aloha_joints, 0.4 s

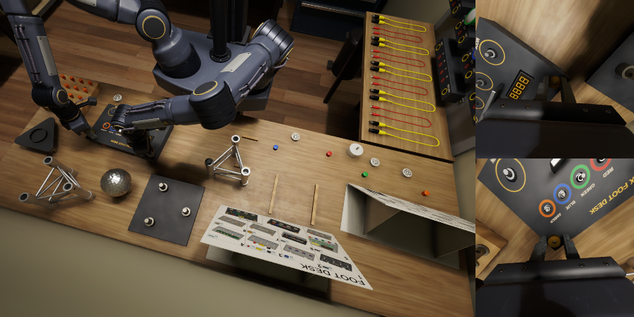R joints 55 43 26 104 -60 39 -129, 389 -423 52, 0 0 -100, 63 78 0, 34. L joints -18 84 39 79 -70 63 -156, 402 -164 52, 0 0 -100, 88 47 0, 22. Torso joints 579. Base. Camera 688 239 858, -39 -7 -92, -26 97 3
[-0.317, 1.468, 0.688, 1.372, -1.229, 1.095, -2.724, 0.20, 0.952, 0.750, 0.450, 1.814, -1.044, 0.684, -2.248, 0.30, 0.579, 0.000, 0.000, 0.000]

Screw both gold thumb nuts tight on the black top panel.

[-0.317, 1.470, 0.690, 1.368, -1.228, 1.099, -2.760, 0.31, 0.953, 0.751, 0.451, 1.811, -1.042, 0.686, -2.250, 0.00, 0.580, 0.000, 0.000, 0.000]
